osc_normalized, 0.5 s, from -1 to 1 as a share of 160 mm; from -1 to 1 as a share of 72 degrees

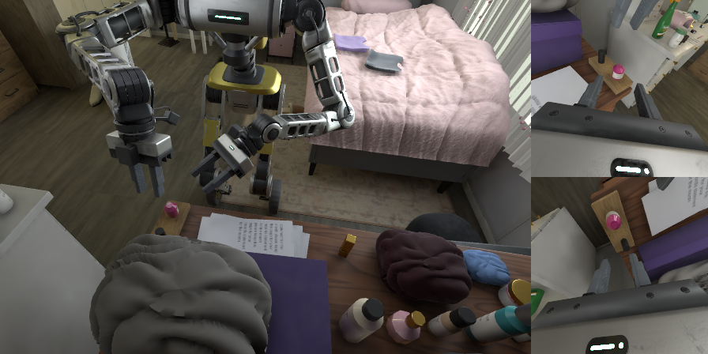R 597 -61 144, 30 5 -95, 15 98 10, 34. L 510 17 89, 65 -66 -37, -71 -71 0, 54. Camera 916 217 589, -66 -7 -74, -15 99 4

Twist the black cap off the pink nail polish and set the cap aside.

done
